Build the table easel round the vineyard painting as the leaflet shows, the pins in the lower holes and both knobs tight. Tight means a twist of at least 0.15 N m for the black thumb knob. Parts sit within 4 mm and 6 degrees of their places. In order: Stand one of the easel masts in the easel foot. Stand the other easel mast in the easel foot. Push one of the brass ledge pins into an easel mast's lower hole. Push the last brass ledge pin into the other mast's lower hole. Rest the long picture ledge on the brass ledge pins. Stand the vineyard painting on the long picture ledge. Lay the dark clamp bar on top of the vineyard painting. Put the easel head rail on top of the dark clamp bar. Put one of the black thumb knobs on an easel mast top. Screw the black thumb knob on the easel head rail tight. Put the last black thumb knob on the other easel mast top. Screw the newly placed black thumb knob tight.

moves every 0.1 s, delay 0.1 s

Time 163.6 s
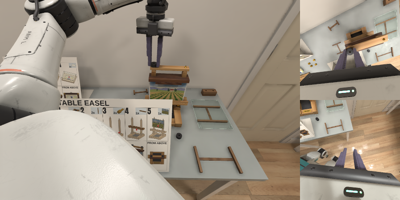C543 R591561237513594532593500463028e611531155 L502565376499600500584501446026e439514340 E546543

L501500500500554499500
L501500500500554499500
L501500500500554499500
L500500500500554499500e498501500
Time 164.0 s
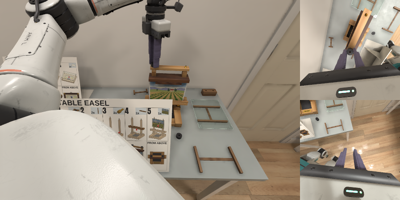C543 R591561237513594532593500463028e611531155 L502565376500600501519501402026e438516341 E546543

L500499500500554500500
L500499500500555500500
L501499500500555500500
L501499500500554500500
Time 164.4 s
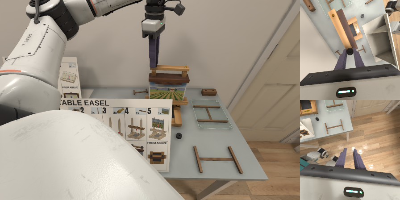C543 R591561237513594532593500463028e611531155 L502565376500600501441501419026e438517341 E546543

L501499499500554500500e500500500
L500499499500554500500
L500499499500555500500
L500499500500555499500
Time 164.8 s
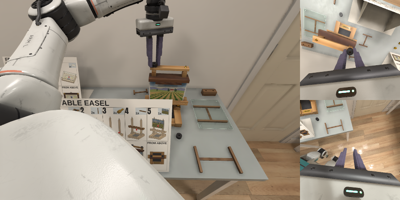C543 R591561237513594532593500463028e611531155 L502565375500600500401500488026e438518341 E546543

L500499500500554499500
L500499500500554500500e501499500
L501499500500551500500
L501499499500544500500
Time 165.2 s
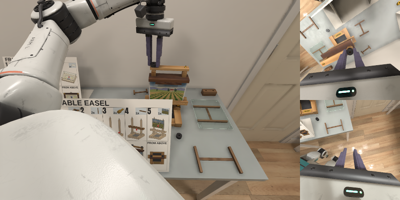C543 R591561237513594532593500463028e611531155 L502565376500600500417500556026e439518342 E546543

L500499499500531499500
L500499499500515499500
hold
L501499500
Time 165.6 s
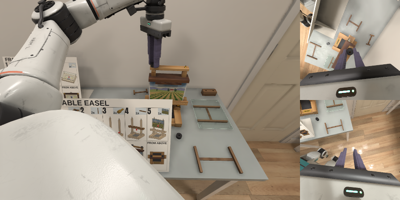C543 R591561237513594532593500463028e611531155 L502565375500600500443500582026e439519342 E546543

hold
L500499500500499499514
L500499500500500499510
hold
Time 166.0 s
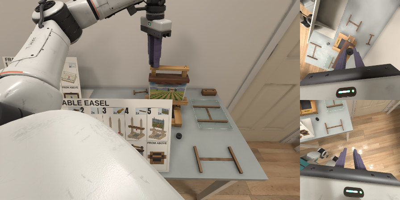C543 R591561237513594532593500463028e611531155 L502565376500600500443500582027e439519342 E546543

hold
L500501500500491500500
L500501500500477500500
L500500500499464500500
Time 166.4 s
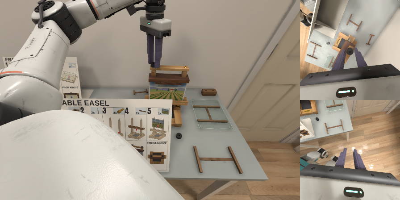C543 R591561237513594532593500463028e611531155 L502565376501600500431500572036e439519342 E546543

L500500500499454500500e500497499
L500500500500449500500
L500500500500448500500
L500500500500448500500e499496499
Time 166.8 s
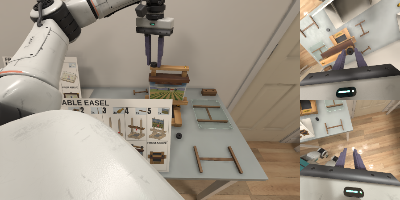C543 R591561237513594532593500463028e611531155 L502565376501600500401501517036e438518341 E546543

L500500500500448500500
L500499500500448500500
L500500500500448500500
L500500500500448500500
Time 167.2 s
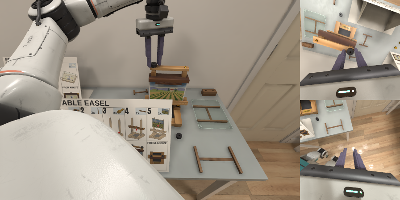C543 R591561237513594532593500463028e611531155 L502565376500600500418501442036e438517341 E546543

L500500500500448499500e498495498
L500500500500448499500
L500500500500448500500
L500500500499448500500
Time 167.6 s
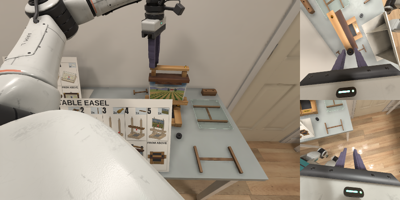C543 R591561237513594532593500463028e611531155 L502565376500600501483501401036e438516341 E546543

L500500500500448500500
L500500500500448500500
L500500500500448500500e500497499
L500500500500448500500
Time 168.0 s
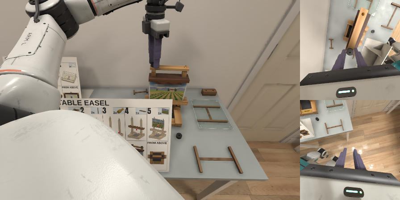C543 R591561237513594532593500463028e611531155 L502565376500600500558500418036e438515341 E546543

L500500500500448500500
L500500500500448500500e499496498
L500500500500448500500
L500499500500448500500
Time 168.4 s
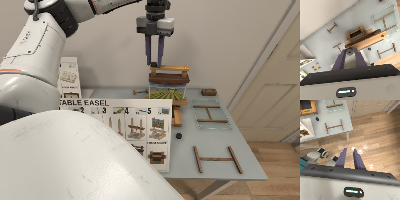C543 R591561237513594532593500463028e611531155 L502565376500600500600500493036e439513340 E546543

L500500500500448500500
L500500500500448500500e499496498
L500500500500448500500
L500500499500448500500
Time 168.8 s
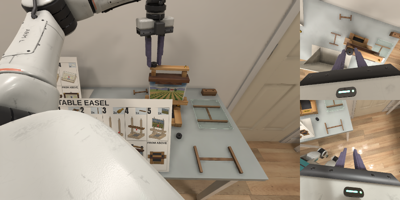C543 R591561237513594532593500463028e611531155 L502565376500600500575500566036e438512340 E546543

L500500500500448500500
L500500500500448500500
L500500500500448500500e500494498
L500500500500456500500
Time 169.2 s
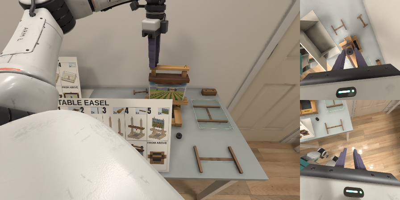C543 R591561237513594532593500463028e611531155 L502565376500600500517500599036e438511339 E546543

L500500500499470500500
L500501500499483500500
hold
hold
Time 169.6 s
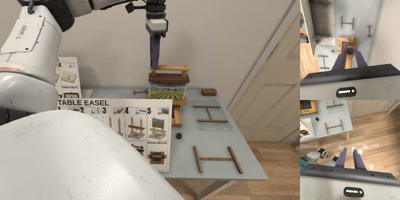C543 R591561237513594532593500463028e611531155 L502565376500600499477501597036e438510339 E546543

hold
L500500500500500500464
hold
hold
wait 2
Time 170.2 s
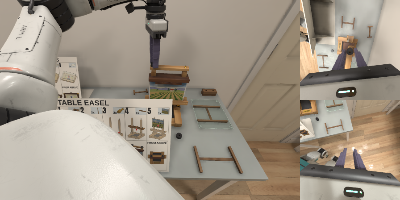C543 R591561237513594532593500463028e611531155 L503565376500600499477501597027e438510339 E546543

hold
L499500500500509500500
L499500500500524500500
L500500500500538500500
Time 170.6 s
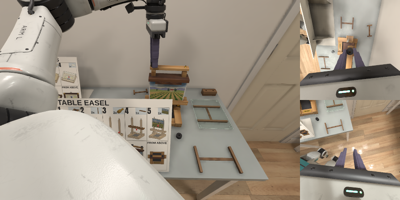C543 R591561237513594532593500463028e611531155 L502565375500600499493501600027e438511339 E546543

L500500500500548500500
L500500500501552500500e499501500
L500500500501554499500
L500500500500555499500
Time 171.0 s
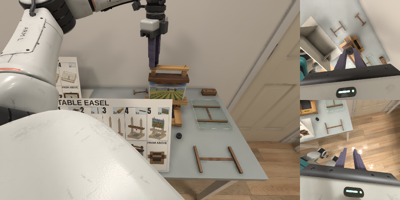C543 R591561237513594532593500463028e611531155 L502565375500600500572501570027e438512340 E546543

L501500501500554500500
L501500500501554500500
L500500500501555499500e497501500
L500500500500555499500
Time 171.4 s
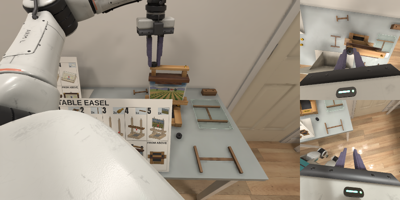C543 R591561237513594532593500463028e611531155 L502565376499600500600501495027e438513340 E546543

L501500501500554499500
L501500500500554499500
L501500500500554499500
L501500500500554499500e498501500
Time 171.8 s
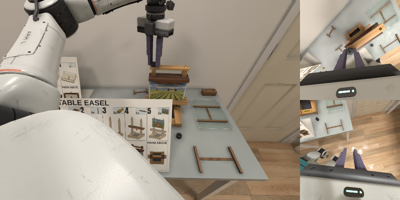C543 R591561237513594532593500463028e611531155 L502565376499600501565501424027e438515341 E546543

L500500500500554499500
L500500500500555500500
L500500500500555500500
L501500500500554500500
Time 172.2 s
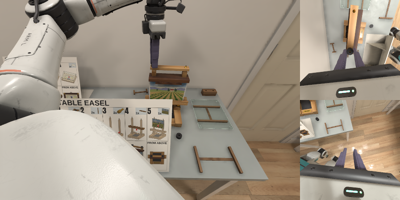C543 R591561237513594532593500463028e611531155 L502565376500600501498501400027e438516341 E546543

L501500500500554500500e500500500
L501500500500554500500
L500500500500554500500
L500500500500555500500
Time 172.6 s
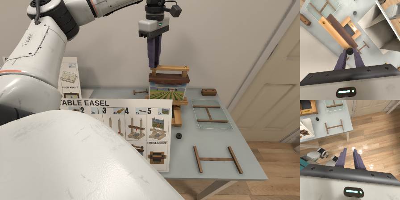C543 R591561237513594532593500463028e611531155 L502565376500600501426501432027e438517341 E546543

L500500500500555500500
L500500499500554500500
L500500499500554500500e498500499
L500499500500554500500
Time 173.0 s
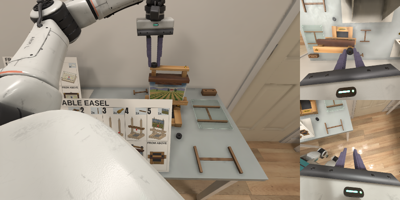C543 R591561237513594532593500463028e611531155 L502565376500600500400500508027e438518341 E546543

L500499500500554500500
L500499499500551499500
L500499499500545499500
L501499500500531500500
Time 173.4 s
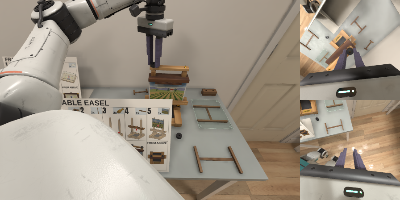C543 R591561237513594532593500463028e611531155 L502565376500600500437500578027e439519342 E546543

L501499500500514500500
hold
hold
L500499500500500499515
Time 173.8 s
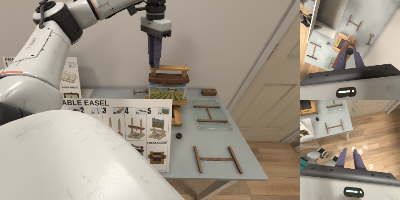C543 R591561237513594532593500463028e611531155 L502565376500600500442500582027e439519342 E546543

L500499500500500499509
hold
hold
hold
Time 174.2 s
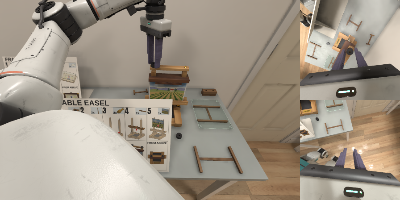C543 R591561237513594532593500463028e611531155 L502565376501600500442500582036e439519342 E546543

hold
L500501500500497500500
L500501500500484500500e500496499
L500500500499469500500
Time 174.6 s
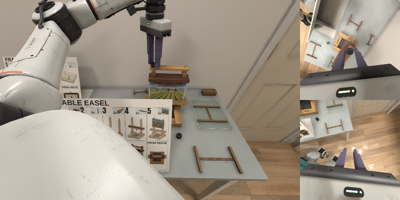C543 R591561237513594532593500463028e611531155 L502565376501600500434500575036e438519342 E546543

L500499499499457500500
L500500500500449500500
L500500500500446500500
L500500500500446500500e499496499
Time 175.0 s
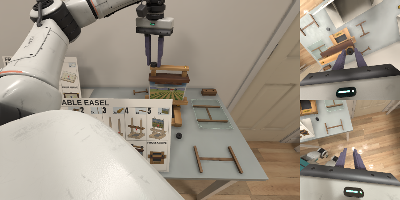C543 R591561237513594532593500463028e611531155 L502565376501600500400501503036e438518341 E546543

L500500500500446500500
L500500500500446500500
L500500500500445500500
L500500500500445500500
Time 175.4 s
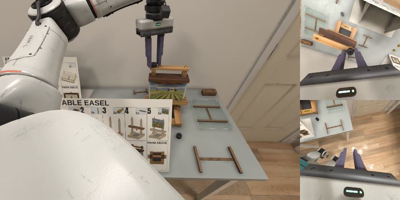C543 R591561237513594532593500463028e611531155 L502565376500600501423501436036e438517341 E546543

L500500500500446499500e499496499
L500500500500446499500
L500500500500446500500
L500500500499446500500
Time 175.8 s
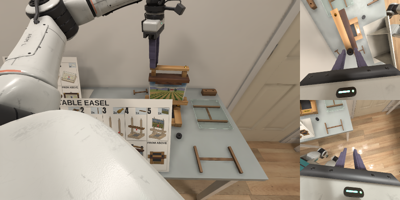C543 R591561237513594532593500463028e611531155 L502565376500600501494501400036e438516341 E546543

L500500500500445500500e500496499
L500500500500445500500
L500500500500446500500
L499501500500446500500
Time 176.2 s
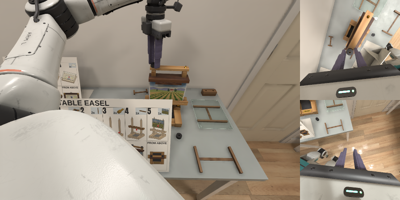C543 R591561237513594532593500463028e611531155 L502565376500600500569501427036e438515341 E546543

L500500500500446500500e500495498
L500499500500446500500
L500499500500446500500
L500501500500446500500
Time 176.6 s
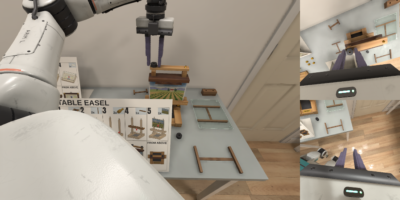C543 R591561237513594532593500463028e611531155 L502565376499600500599501511036e438514340 E546543

L500501500500445500500
L500500500500445500500e499495498
L500499500500446500500
L500499500500446500500
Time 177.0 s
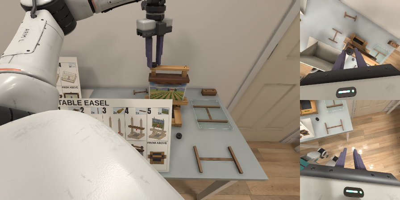C543 R591561237513594532593500463028e611531155 L502565376500600500560500580036e438512340 E546543

L500500500500446500500
L500500500500448500500
L500501500500461500500e499496498
L501501500500476500500
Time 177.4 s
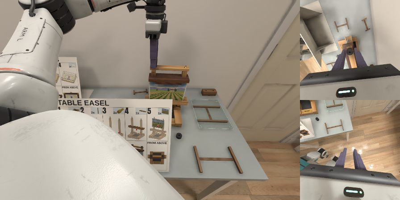C543 R591561237513594532593500463028e611531155 L502565376500600500502500600036e438511339 E546543

L500500499500489500500
L500500500
hold
L500500500499501500464
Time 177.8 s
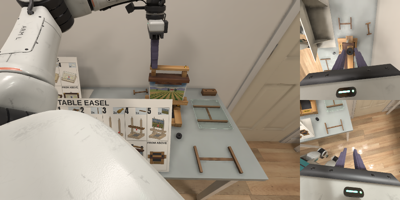C543 R591561237513594532593500463028e611531155 L502565376500600500492500600036e438511339 E546543

hold
L500500500500500500500
hold
hold
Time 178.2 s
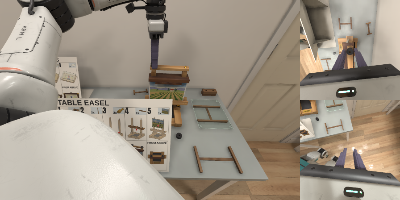C543 R591561237513594532593500463028e611531155 L502565375500600499492501600027e438511339 E546543

hold
L500500500500502500500
L500500500500515500500
L500500500500529500500
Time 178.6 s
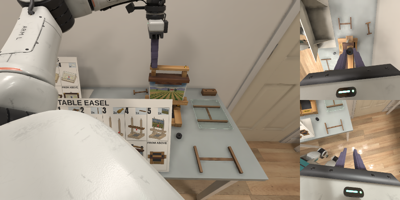C543 R591561237513594532593500463028e611531155 L502565375500600499501501600027e438511339 E546543

L500500500500540500500
L500500500500547500500
L500500500501550500500
L500500500501551500500e499500500
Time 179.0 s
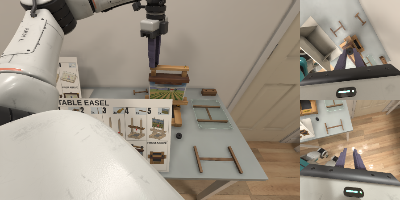C543 R591561237513594532593500463028e611531155 L502565375499600500570501571027e439513340 E546543

L500500500500551499500
L500500501500551499500
L500500501500551499500
L501500500500550499500
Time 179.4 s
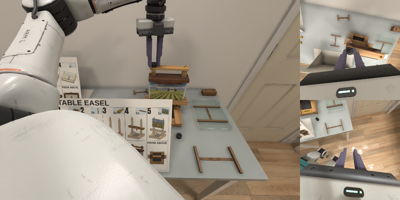C543 R591561237513594532593500463028e611531155 L502565376499600499599501512027e439514340 E546543

L501500500501550499500
L501500500501551499500e498500500
L500500500500551499500
L501500500500550499500
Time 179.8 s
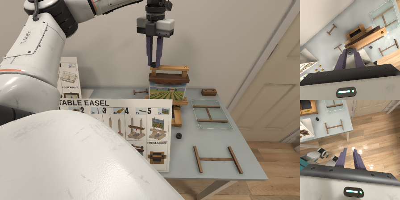C543 R591561237513594532593500463028e611531155 L502566376499600501574501433027e438515340 E546543

L501500500500550500500
L501500500500551500500
L500500500500551500500
L501500500500551500500e500500500
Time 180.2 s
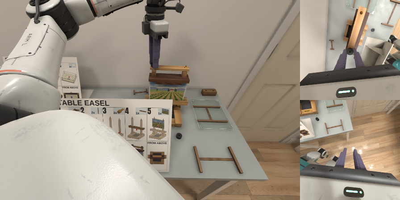C543 R591561237513594532593500463028e611531155 L502566376500600501508501400027e438517341 E546543

L500500499500551500500
L500500499500552500500
L500500499500552500500
L500500500500551500500
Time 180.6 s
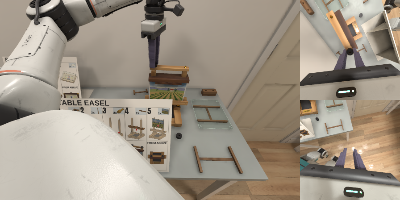C543 R591561237513594532593500463028e611531155 L502566375501600501437501422028e438517341 E546543

L500500500500546501500e502499500
L500500500500538501500
L501500500500523500500
L500500500
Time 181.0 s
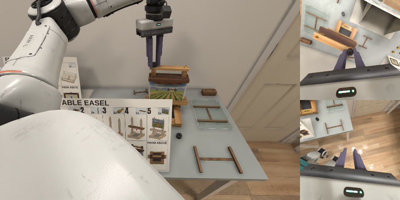C543 R591561237513594532593500463028e611531155 L502565376500600500410500456027e438517341 E546543

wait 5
L500501500
hold
hold
L500501501500512500500
